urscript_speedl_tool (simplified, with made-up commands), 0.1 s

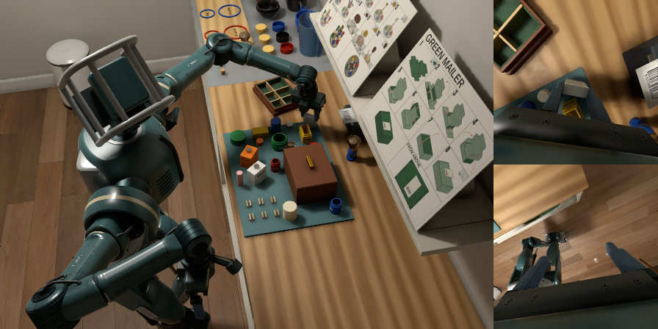R -144 1123 665, 0 100 0, -4 0 -100, 110. L 177 1329 1490, 12 97 19, 87 -1 -49, 43. Base. Camera 2242, -3 73 69, 100 4 0

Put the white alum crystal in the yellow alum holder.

right: speedl(in_tool([0.000, 0.000, 0.000, 0.00, 0.00, 0.00]), a=5)
right: rq_move(0)
left: speedl(in_tool([0.018, -0.001, -0.101, -0.01, 0.00, 0.09]), a=5)
left: rq_move(177)
set_base([0.000, 0.000, 0.00])
